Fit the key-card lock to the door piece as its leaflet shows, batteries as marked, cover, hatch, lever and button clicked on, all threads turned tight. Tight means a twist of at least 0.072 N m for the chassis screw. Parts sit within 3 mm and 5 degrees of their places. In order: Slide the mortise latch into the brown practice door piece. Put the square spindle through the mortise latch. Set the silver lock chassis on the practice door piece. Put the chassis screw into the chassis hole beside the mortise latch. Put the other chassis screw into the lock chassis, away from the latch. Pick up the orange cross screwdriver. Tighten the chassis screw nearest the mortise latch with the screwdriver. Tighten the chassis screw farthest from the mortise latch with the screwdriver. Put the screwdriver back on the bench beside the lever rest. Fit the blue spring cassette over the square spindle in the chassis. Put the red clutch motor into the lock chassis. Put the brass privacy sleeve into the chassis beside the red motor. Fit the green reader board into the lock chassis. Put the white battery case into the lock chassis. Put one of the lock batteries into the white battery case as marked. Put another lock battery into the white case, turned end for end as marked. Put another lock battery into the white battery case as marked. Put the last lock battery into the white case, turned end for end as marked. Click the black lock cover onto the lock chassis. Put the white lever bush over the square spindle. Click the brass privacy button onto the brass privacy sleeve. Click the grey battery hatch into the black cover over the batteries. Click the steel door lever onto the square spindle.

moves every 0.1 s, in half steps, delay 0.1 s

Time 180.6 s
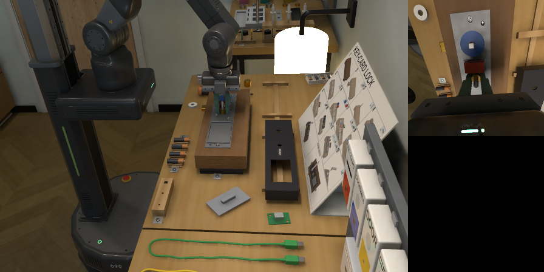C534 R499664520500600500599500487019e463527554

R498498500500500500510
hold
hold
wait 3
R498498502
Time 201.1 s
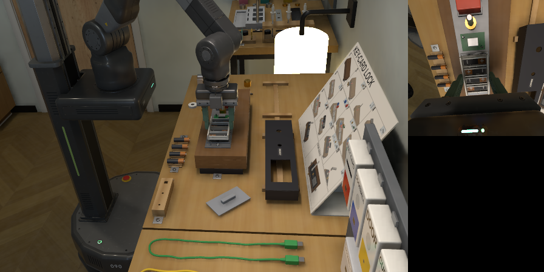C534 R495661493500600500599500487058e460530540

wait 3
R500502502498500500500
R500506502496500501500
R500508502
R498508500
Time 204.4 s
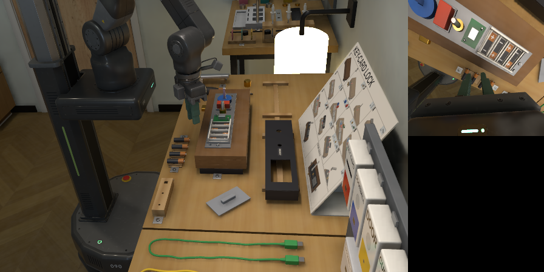C534 R475660503501600500537499407022e449523545

R457548523502564500500
R470536515502544500500
R483520509500524500500
hold
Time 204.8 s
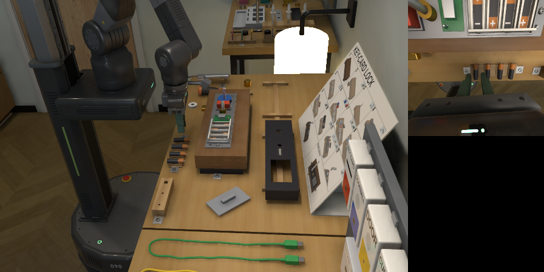C534 R467669507501600500491500400022e452525541

hold
R500498502500500500500
hold
R500504502
R498512500
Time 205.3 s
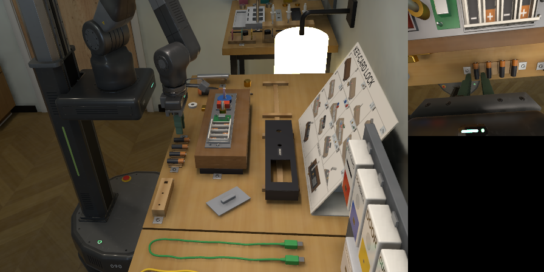C534 R466670508500600500487500401022e453526540

R498524500
R498536500
R500536502
R500524502
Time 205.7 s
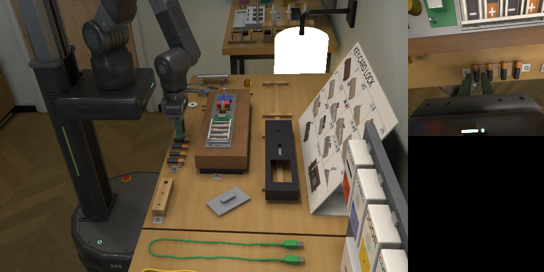C534 R466676508500600500487500401022e456530537

R498510502
hold
R498500502
R500500502500500500488
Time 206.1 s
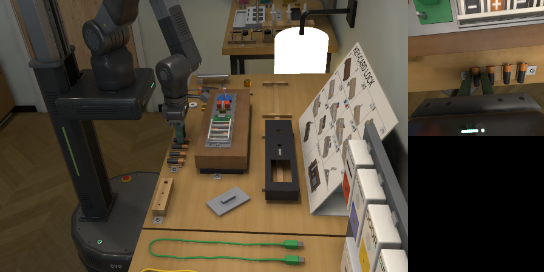C534 R466679508500600500487500401022e459532535

hold
hold
hold
hold
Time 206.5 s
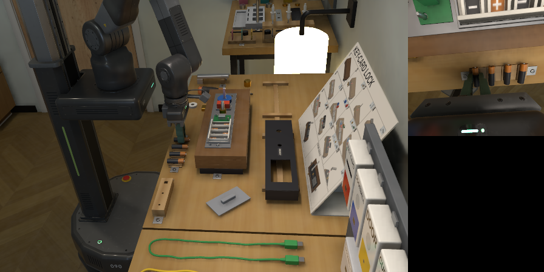C534 R466679508500600500487500401013e459532535

hold
R498494500500500500497
R498488500500500500497
R502474502500500500497
R508458501500500500497
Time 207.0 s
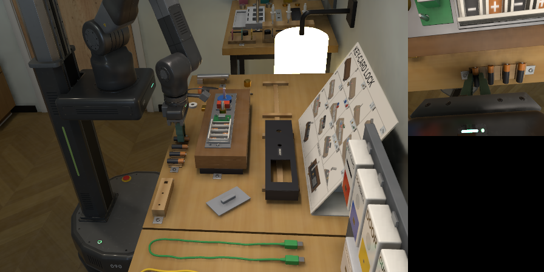C534 R466678507500600500487500401013e458531535

R522438498498500500506
R538424496
R558424492
R575432487
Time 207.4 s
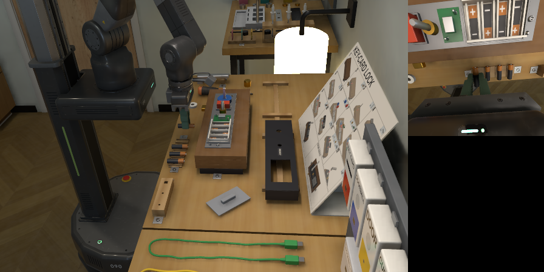C534 R472664506500600499487499401013e452524543

R587452486
R591472485
R579496487
R560508492
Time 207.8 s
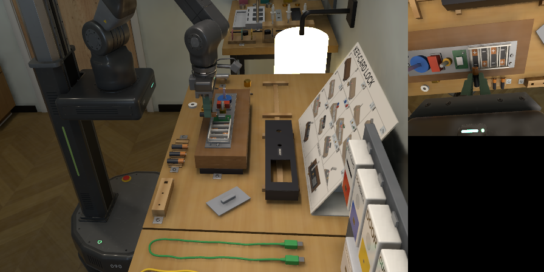C534 R488656503500600500487500401013e453523548

R534512496
R514510500
R502504500
hold
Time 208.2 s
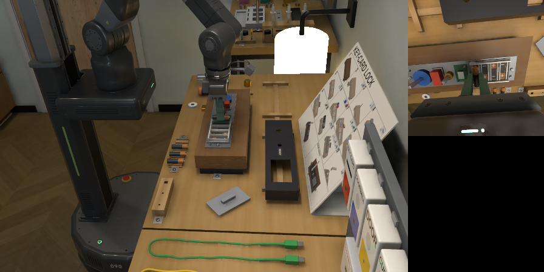C534 R497658502500600500487500401013e459527546

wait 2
R498500502
R496504503
R496508503
R498508500
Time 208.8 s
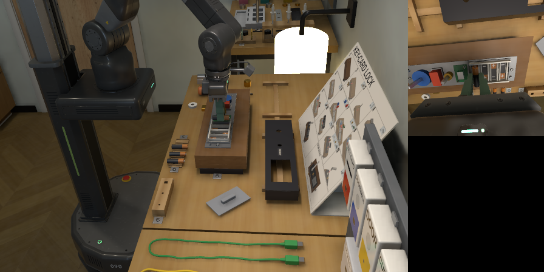C534 R497658502500600500487500401013e459527546

R498508500
R498510502
R498510502
R498508502
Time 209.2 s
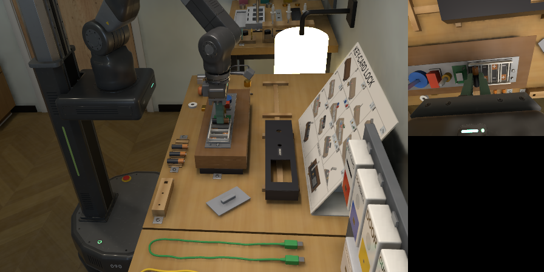C534 R497661502500600500487500401013e460528545

R498506502
hold
hold
hold
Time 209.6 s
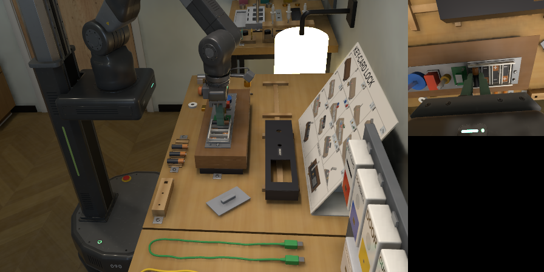C534 R497662502500600500487500401013e461529545

R498498500500500500510
R498498500500500500503
hold
R498494502
R498490502
R498486502
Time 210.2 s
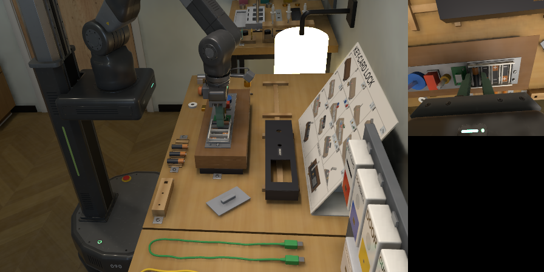C534 R497662502500600500487500401023e461529544

R498484502
R498484500500504500500
R494482501500514500506
R486480500500532500500
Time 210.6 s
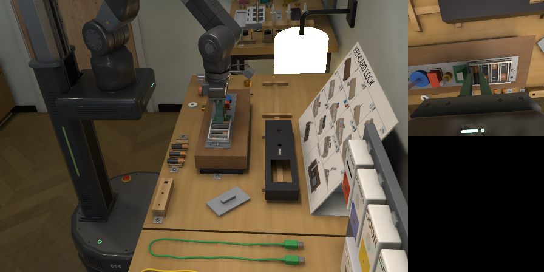C534 R497659502500600500486500401016e460528546

R478482500500552500500
R471488499500574498500
R467494499500588498500
R463498498500596500500
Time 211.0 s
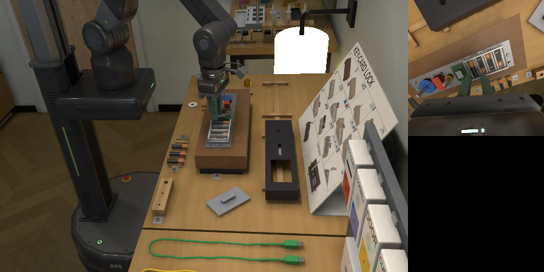C534 R493656501500600500451500413022e456525546

R465498498500598500500
R463498498500598500500
R463500498500598500500
R463504498500598500500
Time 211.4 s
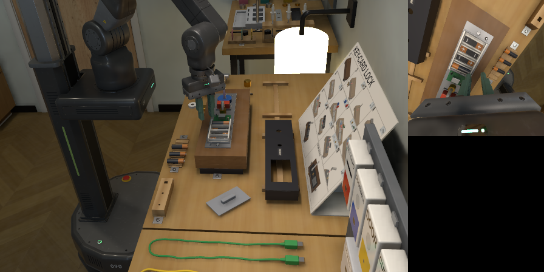C534 R486656501500600500406500466022e452523546

R465506498500600500500
R463512498500600500500
R465518498500598500500
R463522498500598500500
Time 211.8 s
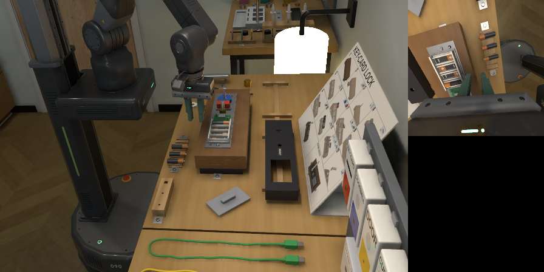C534 R478658500500600500407500537022e450523544

R463526498500598500500
R463532498500598500500
R465536498500596500500
R469534499500588500500
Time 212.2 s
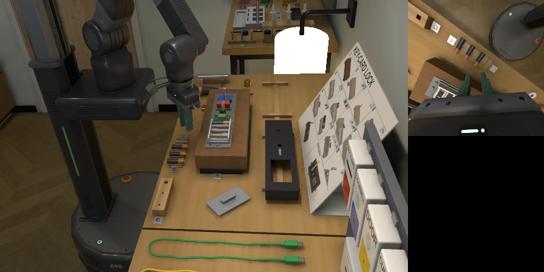C534 R470664499500600500455500589022e450525540

R474528500498574500500
R482518499498552500500
R488510500500530500500
R494504501500514500500
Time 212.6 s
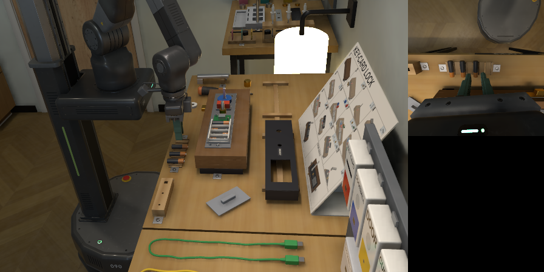C534 R465670499500600500507500600022e451527536

hold
hold
hold
R498508502
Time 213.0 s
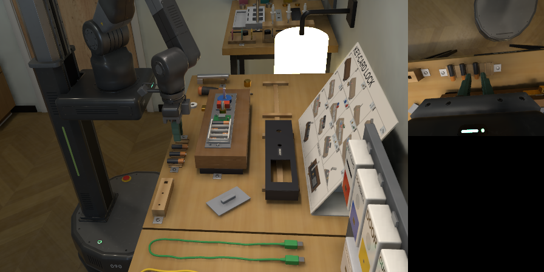C534 R464671499500600500514500599022e451528535

R498520502
R500532502
R500536502
R500530502
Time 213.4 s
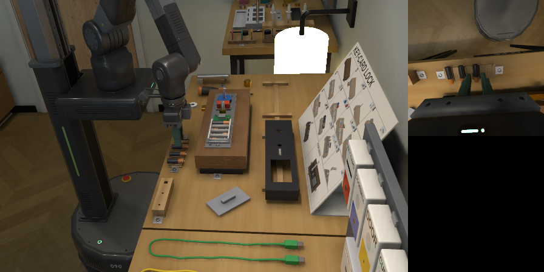C534 R465676499500600500513500599022e454530533

R498518502
hold
R498500502
R498498502500500500488
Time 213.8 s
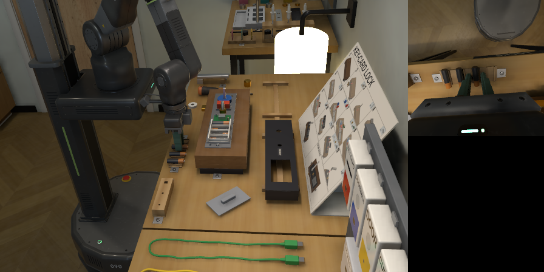C534 R465679499500600500513500599022e456534530

R500500500
hold
R498500502
hold
hold
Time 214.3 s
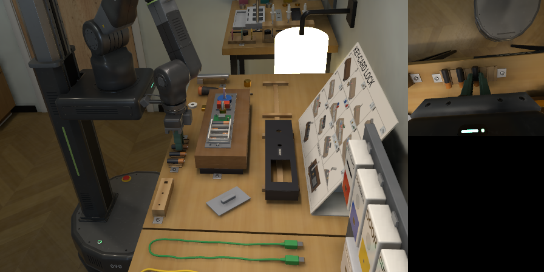C534 R465679499500600500513500599013e456534530

R500498502500500498497
R500498502500500498497
R498498502500500500497
R498500502500500500506
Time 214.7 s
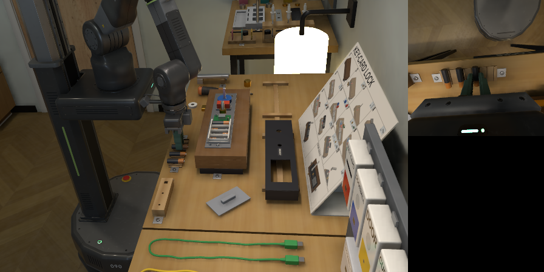C534 R465679499501600500513500599013e456534530

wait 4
R498494502
R500486502500498500500
R502472502500490500500
R506458501498478500500
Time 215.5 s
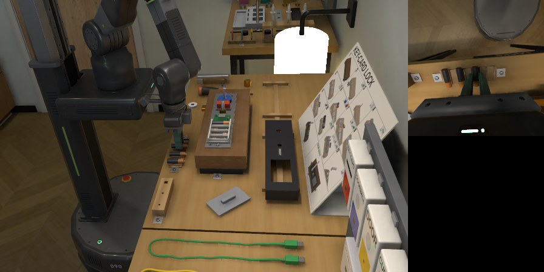C534 R465678499500600500513500599013e456533530

R512448500498458500500
R520442501500436500500
R528444499500418500500
R532448499500406500500
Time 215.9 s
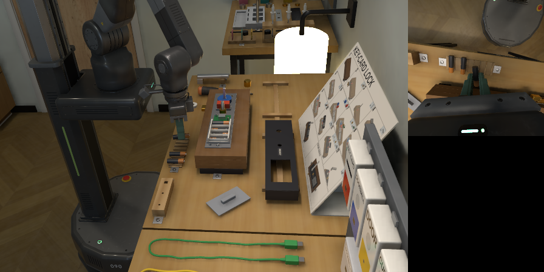C534 R467670498500600499490501600013e451527537

R534458498500400500500
R534466498500400500500
R535474500500400500500
R535480500500400500500
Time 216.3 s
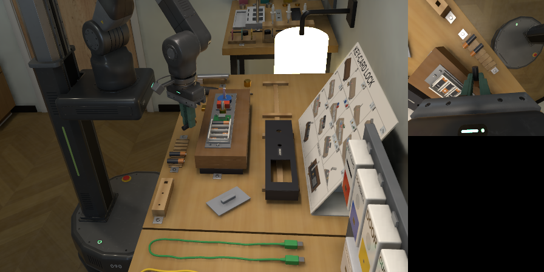C534 R475659498500600500423500564013e449523542

R532484499500400500500
R532486499500398500500
R534490498500398500500
R534494498500400500500
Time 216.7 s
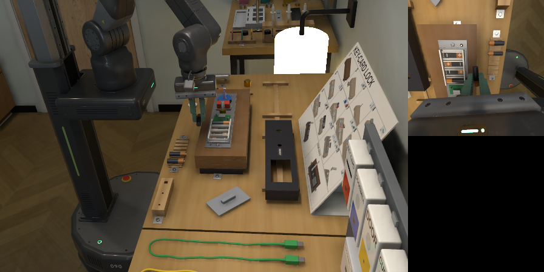C534 R482655497500600500400500495013e450523544

R534496498500400500500
R533498501500400500500
R533498501498402500500
R530502499498406498500
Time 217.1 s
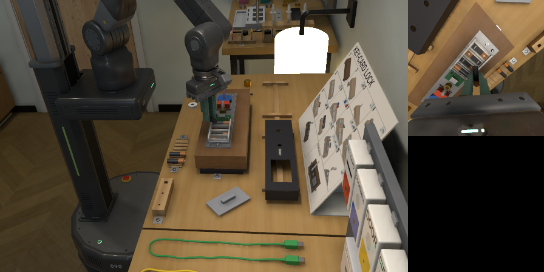C534 R490655496500600500430500429013e454525544

R524508500500422498500
R518512499500442500500
R510512500500466500500
R502512502500486500500
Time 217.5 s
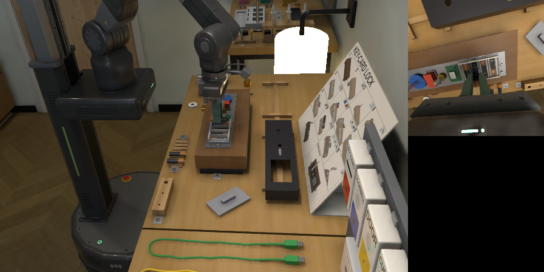C534 R495656496500600500480500402013e457527543

hold
hold
R498498502500500500500
hold
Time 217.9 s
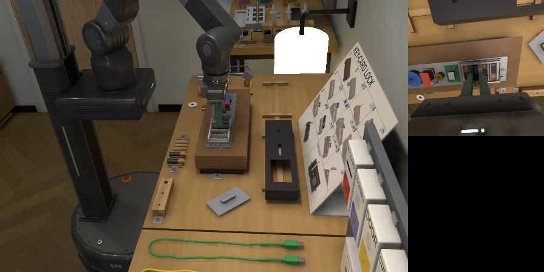C534 R496658496500600500486500401013e459528543

hold
R498500502500498500500
R496504503
R496508503
R498510502
R498510502
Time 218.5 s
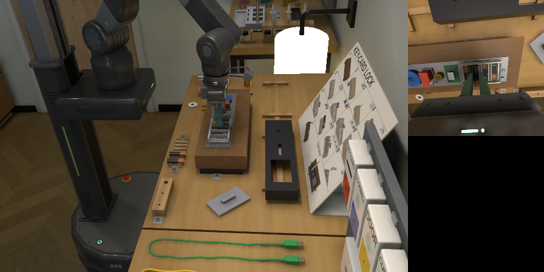C534 R496659496500600500487500401013e459529542

R498510502
R498510500
R498508500
hold
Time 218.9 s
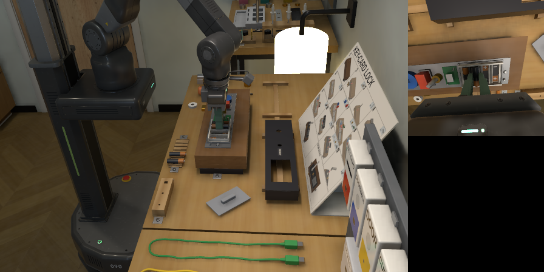C534 R496662496500600500487500401013e461530541

hold
R498498502
hold
R498498502500500500510
R498498502500500500503
hold
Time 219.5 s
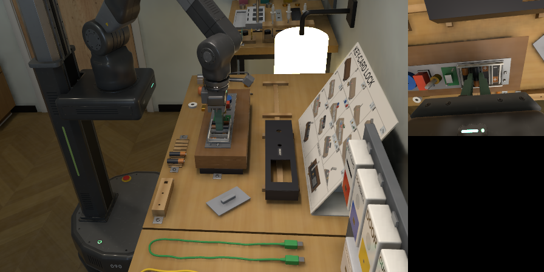C534 R496663496500600500487500401013e461531541

R498496502
R498492502
R498488502
R498484502
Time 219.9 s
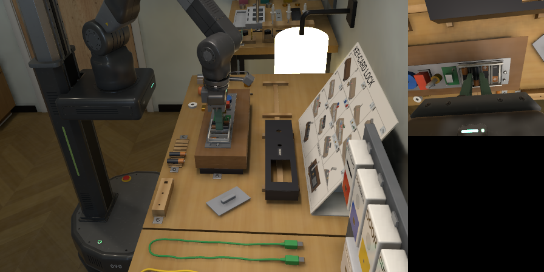C534 R496662496500600500487500401016e461530541

R494482501
R490484500500500498506
R469486495
R444486491
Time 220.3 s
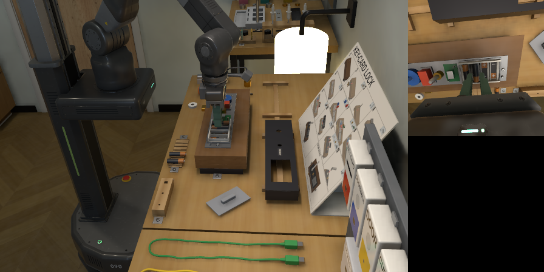C534 R494659496500600500487500401016e458529542

R416502486
R398526483
R399544480
R410554483
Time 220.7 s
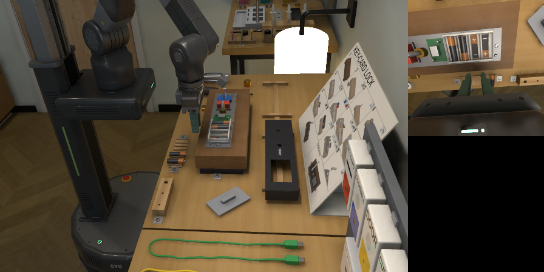C534 R476661492501600500487501401022e451526539

R433548489498500502500
R455532495
R478514500
hold
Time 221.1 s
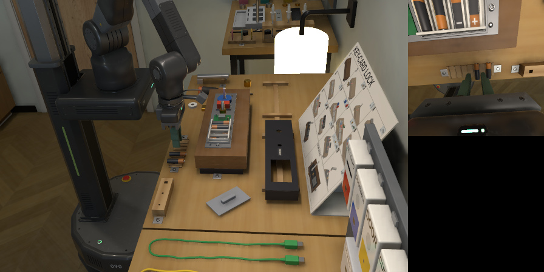C534 R464670490500600500487500401022e450529531

hold
R500500502
hold
R500506500
R498516500
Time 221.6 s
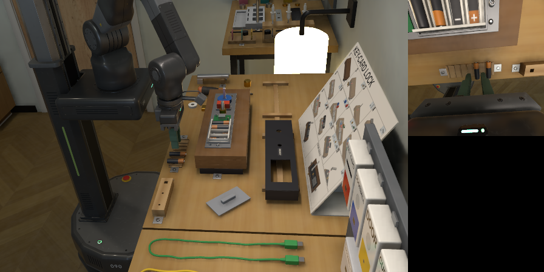C534 R463671490500600500487500401022e450530530

R498528500
R498536500
R500532500
R500520500
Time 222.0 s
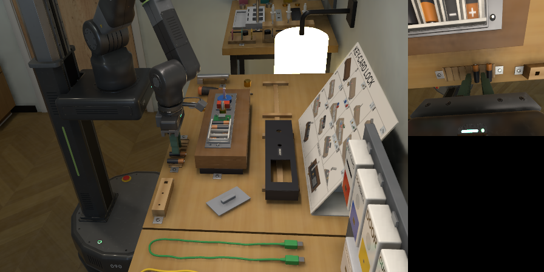C534 R463676489500600500487500401022e453533527

R500508502
hold
hold
R498498502500502500488
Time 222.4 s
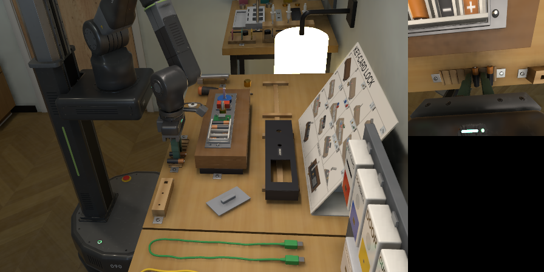C534 R463679489500600500487500401022e454535525

hold
hold
hold
hold
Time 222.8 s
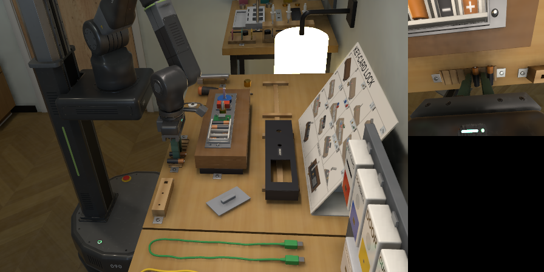C534 R463679489500600500486500401016e454535525

hold
hold
R498500502500500500497
R498500502500500500497
R498500502500500500497
R498500502500500500497
R498500502500500500505
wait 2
R500494500
R500488502
R502472502
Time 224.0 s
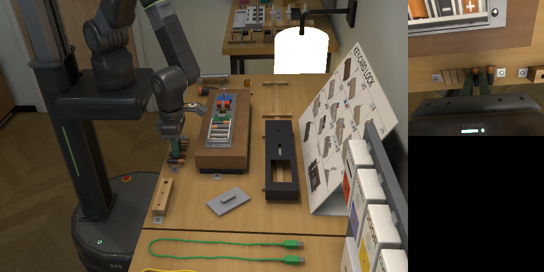C534 R463679489500600500486500401013e454535525

R509456503
R523436502
R539424502
R559422502
